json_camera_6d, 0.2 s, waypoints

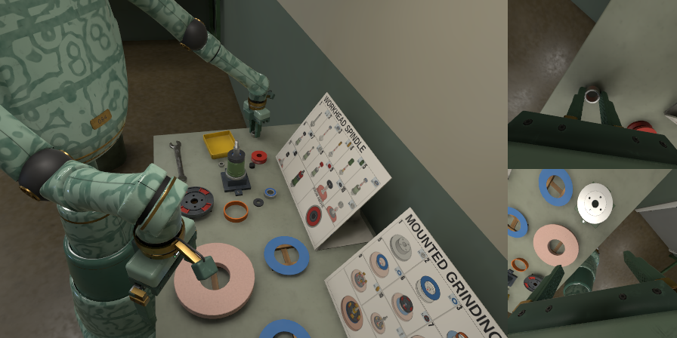R -139 194 571, -6 74 67, -39 60 -70, 110. L 4 -147 1355, -6 74 67, 59 57 -58, 26. Base. Camera 811, 6 -74 -67
{"right": {"position": [-0.139, 0.194, 0.571], "rotation": [0.920, 0.298, -0.255, -0.388, 0.598, -0.702], "gripper": 0.110}, "left": {"position": [0.004, -0.147, 1.355], "rotation": [0.808, -0.358, 0.468, 0.586, 0.571, -0.575], "gripper": 0.026}, "base": [0.000, 0.000, 0.000]}

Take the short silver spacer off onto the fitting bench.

{"right": {"position": [-0.139, 0.194, 0.571], "rotation": [0.920, 0.298, -0.255, -0.388, 0.598, -0.702], "gripper": 0.110}, "left": {"position": [0.004, -0.145, 1.354], "rotation": [0.808, -0.357, 0.469, 0.586, 0.571, -0.575], "gripper": 0.000}, "base": [0.000, 0.000, 0.000]}
